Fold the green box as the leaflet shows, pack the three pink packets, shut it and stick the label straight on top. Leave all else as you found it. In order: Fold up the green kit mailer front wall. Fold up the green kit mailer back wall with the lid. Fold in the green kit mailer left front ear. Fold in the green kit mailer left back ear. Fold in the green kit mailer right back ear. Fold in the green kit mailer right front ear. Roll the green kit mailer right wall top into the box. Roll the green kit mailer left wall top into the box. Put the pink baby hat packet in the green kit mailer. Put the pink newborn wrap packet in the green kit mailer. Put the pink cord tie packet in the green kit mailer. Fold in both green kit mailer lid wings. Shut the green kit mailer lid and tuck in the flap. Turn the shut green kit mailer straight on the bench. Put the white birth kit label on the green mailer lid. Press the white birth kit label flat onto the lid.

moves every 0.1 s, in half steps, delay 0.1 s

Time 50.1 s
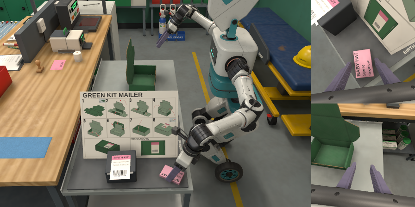C539 R501680624442582493501509600045e560650697 L515718402467594509545507589074e596666442

hold
hold
hold
hold
hold
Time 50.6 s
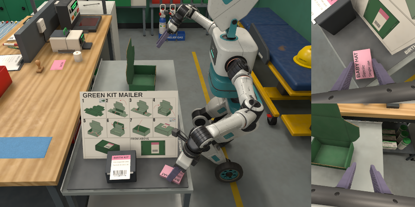C539 R501680624442582493501509600045e560650697 L514719402466594509545507589056e596666442

hold
hold
hold
L503500500
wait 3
L520472511503498503500
L546450524507496507500
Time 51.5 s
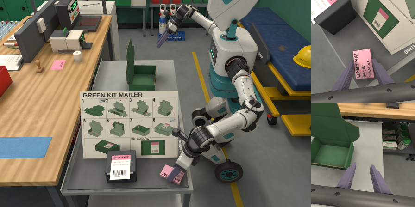C539 R501681624443582493501509600045e560650697 L516716403466593510544507589056e598667441

L569456540512494511500
L581474557516492512500e591570509
L581480571519490512500
L573478586520490514500
L557472597519490512500
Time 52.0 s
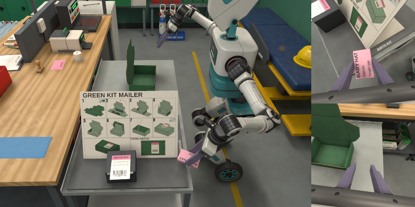C539 R501680624443582493501509600045e560650697 L537707420453586519536499593056e623685445

L538468605519492509500e564534528
L517464610517492508500e543522521
L500462613516492507500e524518515
L485462612513494504500e506508505
L473464613511494503500e493498496
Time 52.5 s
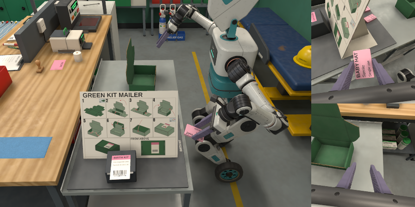C539 R501680624442582493501509600045e560650697 L541697449445580524527490596056e633692451

L464464611510494501500e477486487
L459468610508496500500e467476480
L452470609506496500500e457464476
L448474608504494498500e444452472
L446478606503496497500e431442471
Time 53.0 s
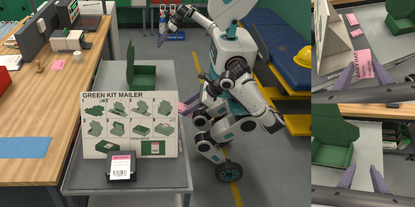C539 R501680624442581493501509600045e560650697 L529689479443578525521485597056e623683445

L445480605503496497500e416436476
L442482605501496496500
L442486605498496496500
L442492605498496496500
L444494603498496496500
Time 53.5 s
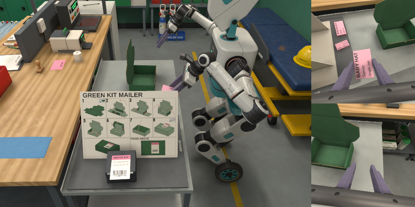C539 R501680624442582493501509600045e560650697 L513685508446581521516485598056e594662442

L444496603498496493500e384420539
L444500603498496493500
L442504602497496494500
L444510603496498493500
L445512605494498492500
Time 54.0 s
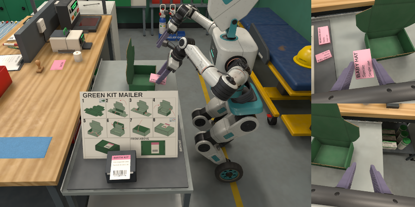C539 R501680624442582493501509600045e560650697 L498685537451586516511487599056e561643459

L448516605494496492500
L452520603493496493500e421468610
L455526603491496492500e431476617
L455528603493496490500e438488623
L456534605493498490500
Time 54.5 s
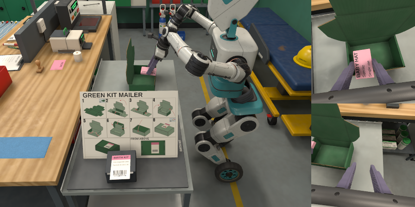C539 R501680624442582493501509600045e560650697 L485691566460591508506494600056e540635491

L460538603490498490500
L465536596491496492500
L478522559496498496500
L492508517
hold
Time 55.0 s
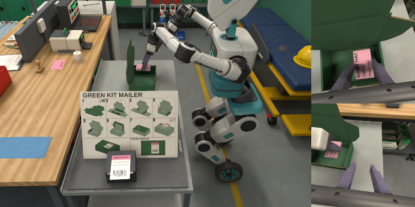C539 R501680624442582493501509600045e560650697 L478698585466594501504500600056e533638517

hold
hold
hold
L499500499
hold
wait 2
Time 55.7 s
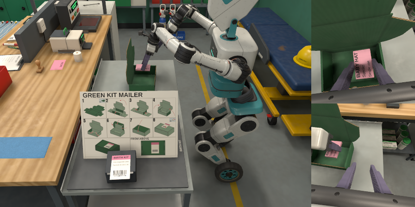C539 R501680624442582493501509600045e560650697 L478698585465594502504500600056e533638516

L500536500
L500572500
L500588500
L501580499
L501556499
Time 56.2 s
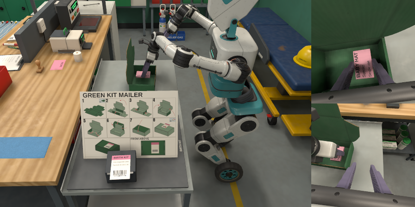C539 R501680624442582493501509600045e560650697 L478716585466594501504500600056e530646515

L500530500500500500513
L500512500
hold
hold
hold
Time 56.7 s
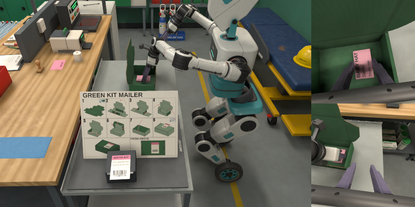C539 R501680624442582493501509600045e560650697 L478720585466594501504500600069e530648515

hold
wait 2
L497452497500500503500
L494408492497498509500
L488398481495492523500
L478410465493486540500e526436484
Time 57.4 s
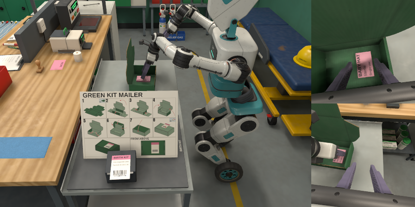C539 R501680624442581493501509600045e560650697 L477707584460592500503501600069e532640514

L471422443489482555500
L472434422488478565505
L480448404488478563500
L490460394489482555506
L498476388491486541500
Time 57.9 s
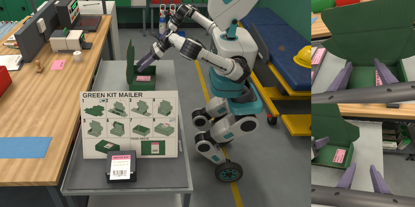C539 R501680624443582493501509600045e560650697 L471688563420557481482508598069e540628504

L501490385495490526500e524496431
L497502384496494513500e532500417
L494514384497498500500e540512405
L484522386500500489500e547522398
L474528390502502480500
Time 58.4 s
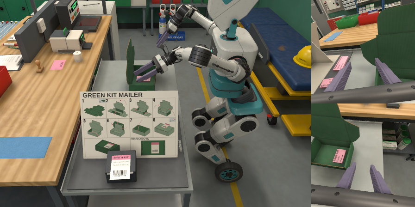C539 R501681624442582493501509600045e560650697 L470687534413542474475507597075e547628485

L463534396504506476500e548548408
L453538404503508470500e540546428
L444536411505510466500e523542455
L438534420506510464500e502536480
L436536428506510464500
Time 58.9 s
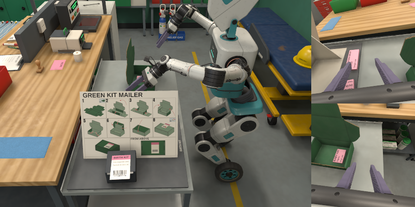C539 R501680624442581493501509600045e560650697 L457697504427567482484509598075e558641463

L435532438505510466500
L438524449503510470500
L441522458503510473500
L460516473504508482500
L484508491
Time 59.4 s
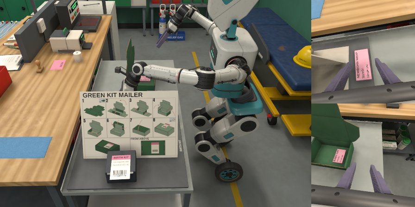C539 R501680624442581493501509600045e560650697 L440705488449586492496506600075e546647473

L497500500497500500500
hold
hold
L503526500501498490500
L507566498501496476500
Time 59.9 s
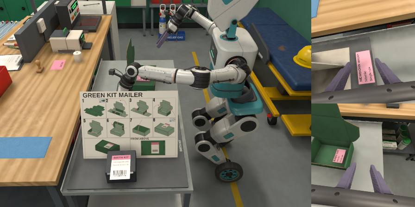C539 R501680624442582493501509600045e560650697 L439706487451587492496507600075e544648475

L506572500501498476500
L503544500500498489500
L501516499
L500504500500500500500
L500502500
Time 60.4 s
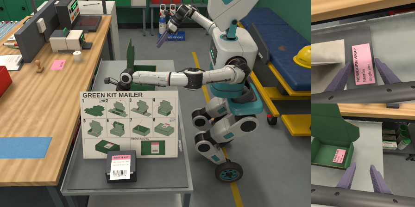C539 R501680624442581493501509600045e560650697 L440718487463592492495507600075e539652481

L500500500500500500481
hold
hold
hold
hold
hold
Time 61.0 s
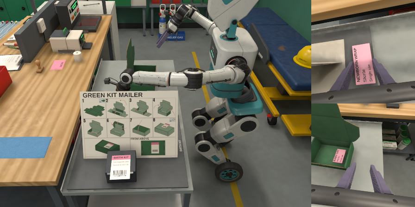C539 R501680624442582493501509600045e560650697 L440718487463593492495507600059e539653481

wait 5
L501500501
hold
hold
L503496500
L517468514
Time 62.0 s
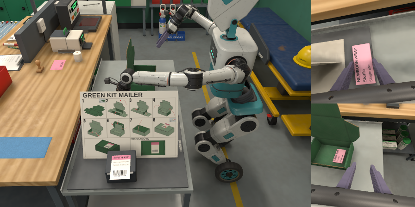C539 R501680624442582493501509600045e560650697 L440718488463593492495507600059e539652480

L538440530499502499500
L561438549499504499500
L577454561497504497500
L587462568497504497500e537456475
L588460572
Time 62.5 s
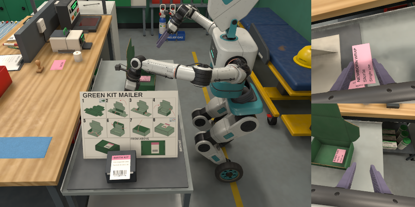C539 R501680624443582493501509600045e560650697 L457704502463592491498509600059e549641472

L587460577500504497500
L581462580501504496500
L575464587501504496500
L565468594503504497500
L547478605506504500500e488468539
